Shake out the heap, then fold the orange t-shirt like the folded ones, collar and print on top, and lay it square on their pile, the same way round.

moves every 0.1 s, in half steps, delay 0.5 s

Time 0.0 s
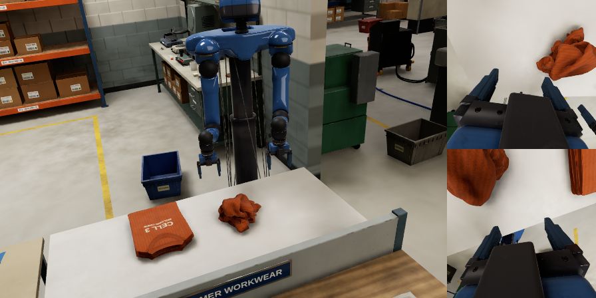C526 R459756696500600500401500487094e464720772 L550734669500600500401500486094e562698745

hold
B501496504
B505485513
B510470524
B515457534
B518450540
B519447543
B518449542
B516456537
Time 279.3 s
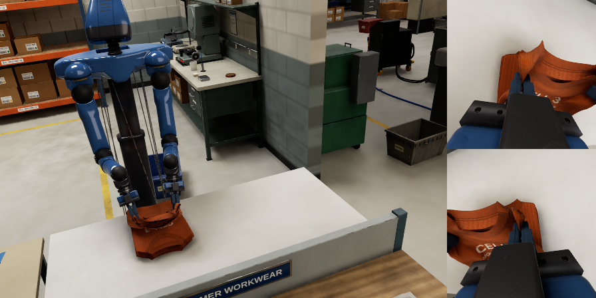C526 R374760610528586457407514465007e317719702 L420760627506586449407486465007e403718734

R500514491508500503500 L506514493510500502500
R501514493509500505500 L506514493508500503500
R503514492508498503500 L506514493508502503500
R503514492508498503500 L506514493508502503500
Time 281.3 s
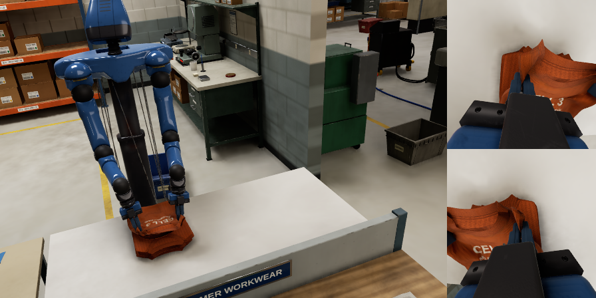C526 R377770604523595477407514465007e324707687 L424770622498595468407486465007e408706718

R500546500e500542500 L500546500e499542498
R499548498e502540499 L501548497e501540497
R500546500e502540499 L500546500e499540498
R499536503e500540500 L501536502e500542500
R499520503e501536502 L499520503e499538503
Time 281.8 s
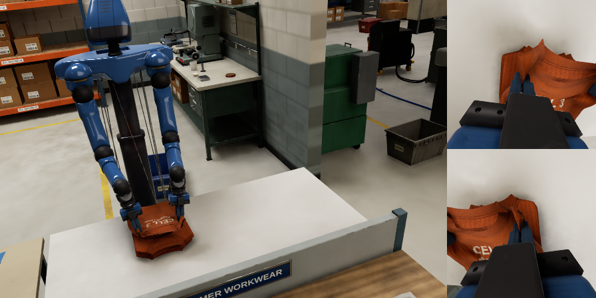C526 R376774604523595477407514465007e324710687 L423775622498595468407486465007e408710718

R498510501501500502500e500520500 Le499520503
hold
hold
hold
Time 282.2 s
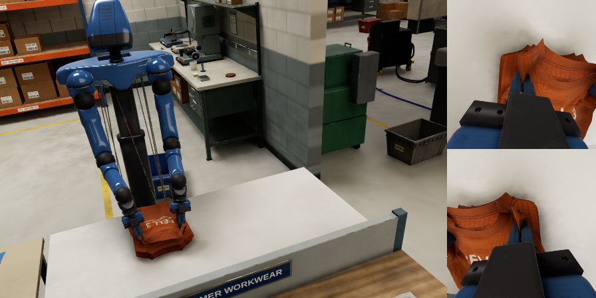C526 R377784604523595477407514465007e324719687 L424784621497595468407486465007e408719718

hold
hold
hold
hold
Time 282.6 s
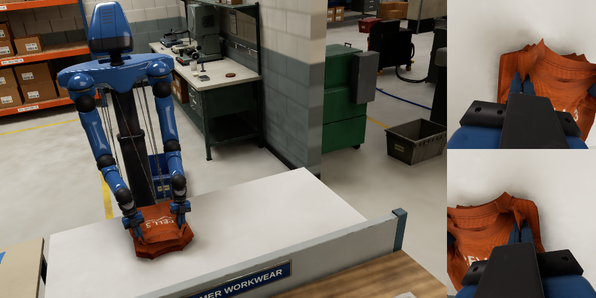C526 R377784604523595477407514465007e324721687 L423784622497594467407485465007e408721718

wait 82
R495508498502500504505 L508510503504502498505
R489506494504500505509 L514508503505502498509
R485506491504500505500 L517506504508500499500
R485504491503500507517 L518504505508500499517
R486502493503500507500 L518504505507500497500
R489498494502500505508 L514500503507500497509
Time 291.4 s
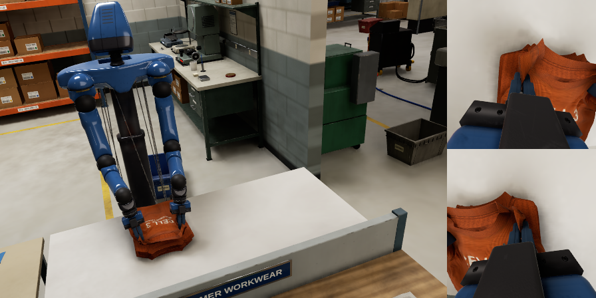C526 R376784604523595477407514465007e324721687 L423784622498595467407486465007e408721718

R489498494502500505500 L512498503507500497500
R491498495504498505508 L510498502505500498508
R491498495504498505500 L508500503505500498500
R494498496502500505508 L507498501505502498508
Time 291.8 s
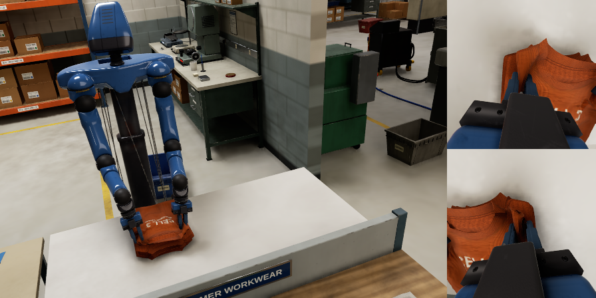C526 R374784603519596480407511466024e325719684 L426784622498596472407488466024e410719716

R495498498502500505500 L505498502505502498500
R496500500502500505508 L505498502505500498508
R496500500502500505500 L503500503505500498500
R498498501504500505500 L501500502505500498500
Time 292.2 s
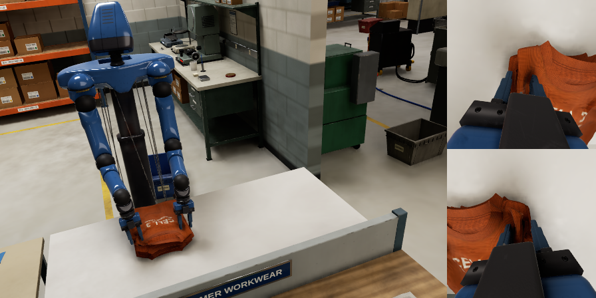C526 R372784602516597483407509465041e325716682 L429784623499597477407491465040e411716714

hold
hold
hold
hold
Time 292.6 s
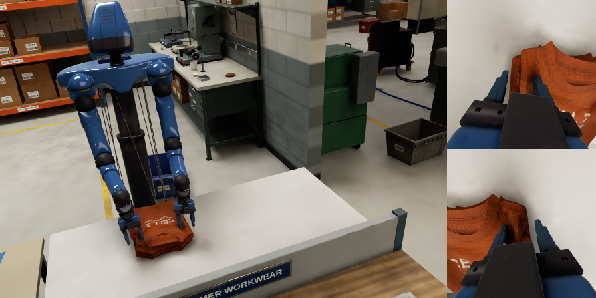C526 R371784601512598485406506465057e326714680 L430784623501598481406494465056e411714711

hold
hold
hold
hold
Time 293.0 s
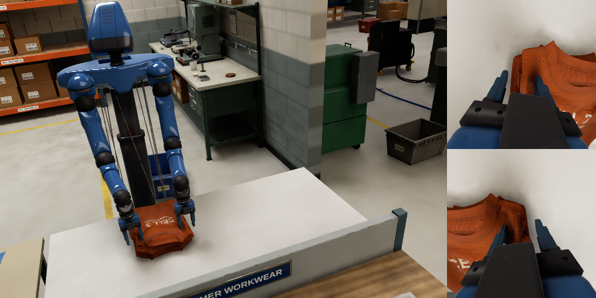C526 R370783601511598486406505466057e327713679 L430784623502598483406495465056e411713710

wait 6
R500496500 L500494500
R500486500e500486500 L500484500e502484499
R498470501e500470500 L501470502e502466499
R498454501e499460503 L501454502e500458500
R499446503e499462503 L499446503e501460502
R501452502e501462502 L498452501e500460500
R501460502e500462500 L498462501e502460499
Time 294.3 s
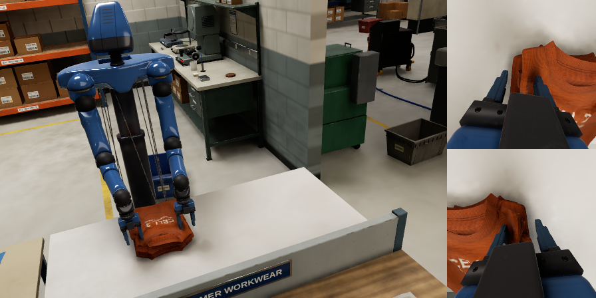C526 R371782601511598486406505466057e327712679 L430782623501598483406495465056e411712711

R500462500e500462500 L500462500e502460499
R500462500e500460500 L500460500e502460499
R500460500e500460500 L500460500e502458499
R500460500e500460500 L501460502e502458499
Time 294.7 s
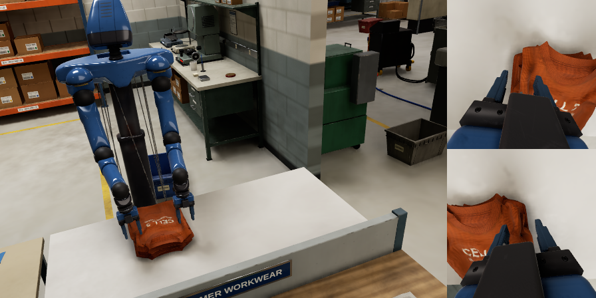C526 R370771601511598486406505466057e327703679 L430772624502598483406495465056e411703711

R500468500e500458500 L501468502e502458499
R500482500e502468499 L501482502e501466497
hold
R500500500
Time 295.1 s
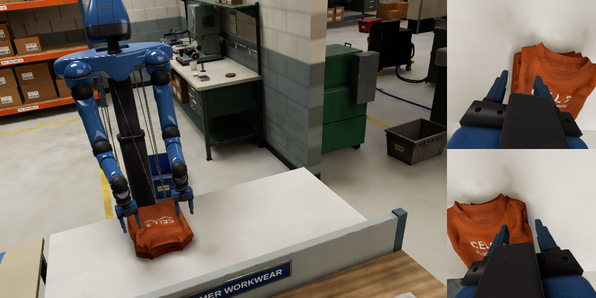C526 R370763601511598486406505466057e327694679 L430763623502598483406495465056e411694711

hold
hold
R497496503500498500503 L497496503500500500503
R485492522498498501500 L495492524500502500500
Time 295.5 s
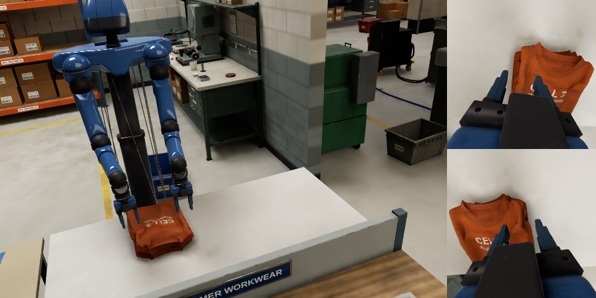C526 R370759601511598486406505466057e327688679 L430759624502598483406495465056e411687710

R474490540498496501506 L492490547500504500506
R470488550497496499500 L491488559497504499500
R468484551497496499503 L491484559497506499504
R468486551498496501500 L491486559499506498500
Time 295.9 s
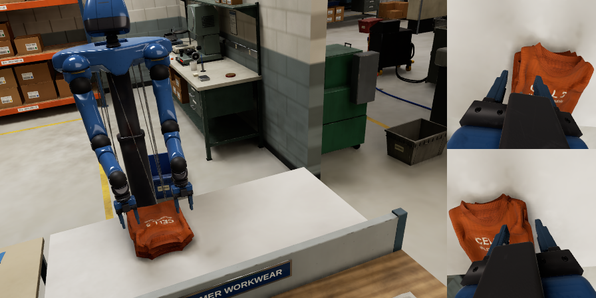C526 R370758601511598486406505465057e327688679 L430759624502598483406495465056e411688711

R469488549498494501503 L490488557499504498503
R470490546498494501500 L491490554499504498500
R470490546498496501503 L491490554500504500503
R468488547498496501500 L492488556500504500500
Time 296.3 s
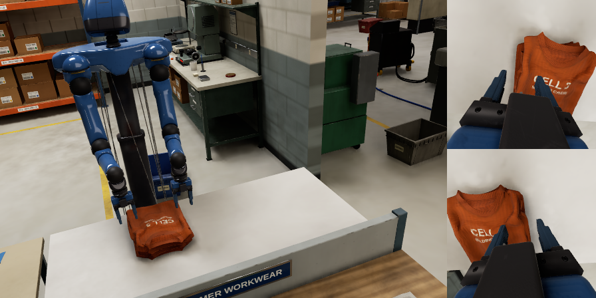C526 R364756611511598485408505462066e320701691 L428756635501598481405495469066e409700723

R469488549500496500503 L492486556499504498504
R469488549500496500500 L492488556499504498500
R468488547498496501504 L492488556499504498503
R468488547498496501500 L492488556499506498500
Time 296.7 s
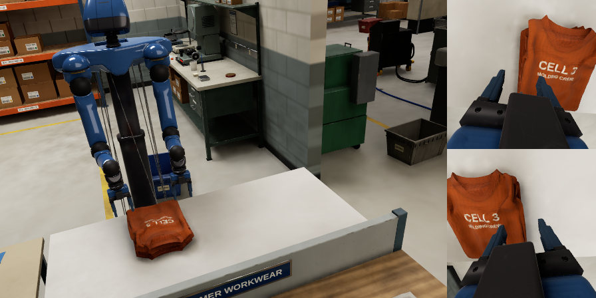C526 R357753621512598483409504459072e314709701 L426753647502598480404496472072e406709735

R468488547498494501503 L492488556500506500503
R471488548 L492488556500504500500
R471488548498496501503 L491488554499504498503
R469488549498494501500 L489488555499504498500
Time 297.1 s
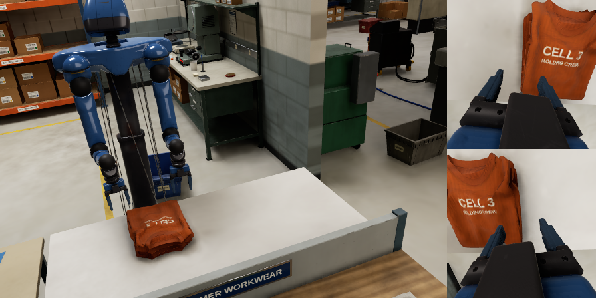C526 R350750632512598482410503456079e309714711 L425751659503598479403497475079e404714746

R468488547498494501503 L490488557499504498503
R470488546 L492488556499504498500
R470488546498496501503 L492488556500504500503
R469488549 L491488554500504500500
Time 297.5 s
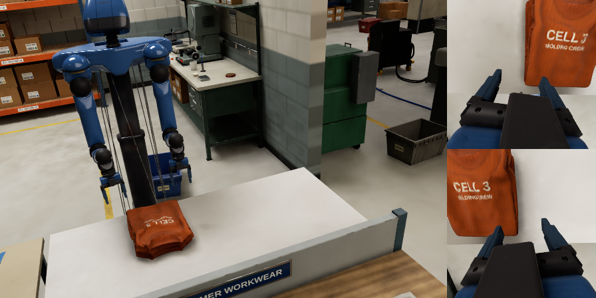C526 R344748642513597481412502452085e303718721 L423748672503598478402498479085e401717757

R469488549498496501503 L491488554499504498503
R470488546498494501500 L492488556499504498500
R471488543 L492488552499504498500
R483492527500498500500 L496494530
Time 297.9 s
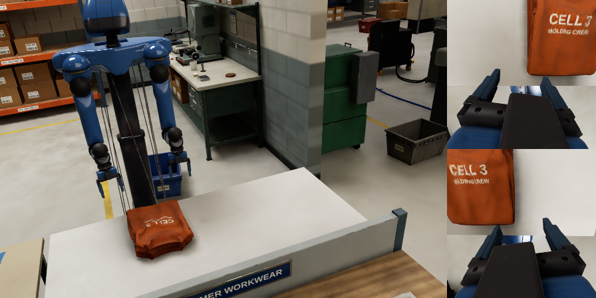C526 R337745653513597480414501449091e298719731 L421745684503597477402499482091e398719768

R495498509 L498498510500502500500
hold
hold
hold
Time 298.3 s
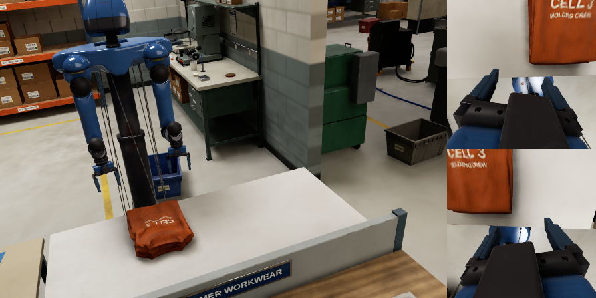C526 R330742663513597479416500446094e294720742 L419742696503597476401500485094e395720779

hold
hold
L501500502
hold
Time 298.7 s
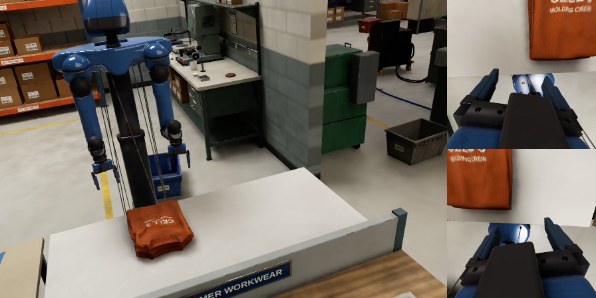C526 R329742664514597479416500446094e293720743 L419742697503597476401500486094e395720780

hold
hold
hold
hold
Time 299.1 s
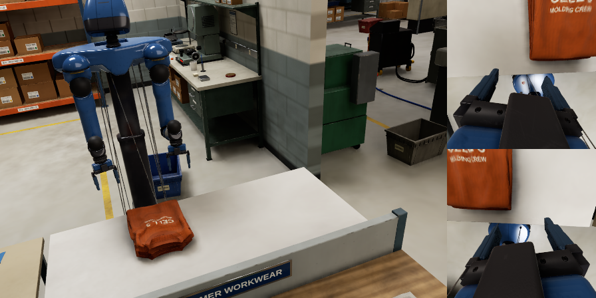C526 R329742664513597479416500446094e293720743 L419742697503597476401500486094e395720780

hold
hold
hold
hold
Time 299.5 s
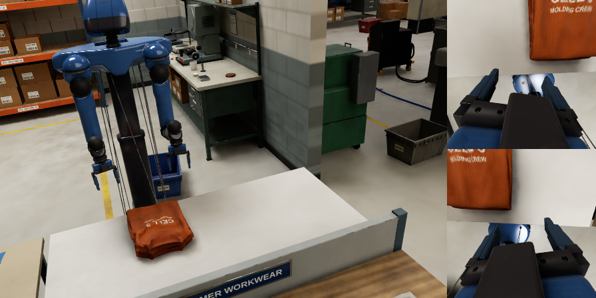C526 R329742664513597479416500446094e293720743 L419742697503597476401500486094e395720780

hold
hold
hold
hold
hold
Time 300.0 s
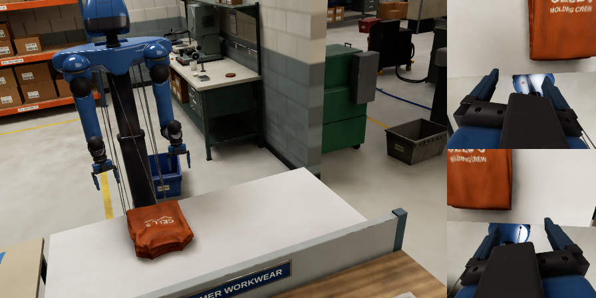C526 R329742664513597479416500446094e293720743 L419742697503597476401500486094e395720780

done
